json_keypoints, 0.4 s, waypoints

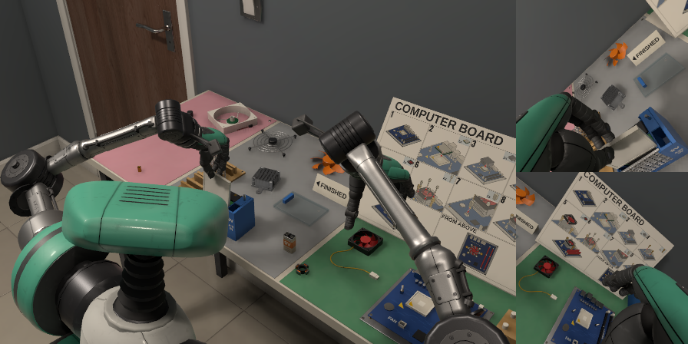R 502 -103 279, -1 0 -100, 100 0 -1, 96, tips 15 -12 123, 21 106 124, 4 106 125, -13 107 122, -28 104 102. L 490 304 169, 4 12 -99, -99 -9 -5, 1, tips 15 -38 124, 24 -54 125, 6 -54 125, -10 -43 56, -22 -42 51. Base. Camera -165 -515 901, 57 59 -58, 70 -71 -3
{"right": {"points": [502.4, -102.9, 398.8, 443.5, -103.2, 279.2, 559.5, -103.1, 278.4], "thumb": [15.0, -12.0, 123.1], "index": [21.1, 105.6, 124.2], "middle": [3.9, 106.3, 125.3], "ring": [-12.5, 106.7, 121.6], "little": [-28.1, 104.4, 102.2]}, "left": {"points": [485.2, 288.9, 287.6, 479.7, 302.9, 168.1, 500.9, 304.8, 169.2], "thumb": [15.0, -37.8, 123.9], "index": [23.9, -54.0, 125.5], "middle": [6.2, -54.2, 125.1], "ring": [-9.9, -42.8, 55.8], "little": [-22.0, -41.9, 50.5]}, "base": [0.0, 0.0, 0.000]}

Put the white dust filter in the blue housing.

{"right": {"points": [502.0, -102.7, 399.0, 443.2, -103.0, 279.4, 559.2, -102.8, 278.6]}, "left": {"points": [483.2, 308.4, 282.5, 479.4, 311.2, 162.1, 499.3, 313.0, 163.2], "thumb": [16.1, -50.9, 119.0], "index": [22.2, -47.3, 122.8], "middle": [5.4, -47.7, 122.2], "ring": [-10.0, -43.0, 55.8], "little": [-21.3, -41.0, 51.2]}, "base": [-0.1, -0.1, 0.000]}
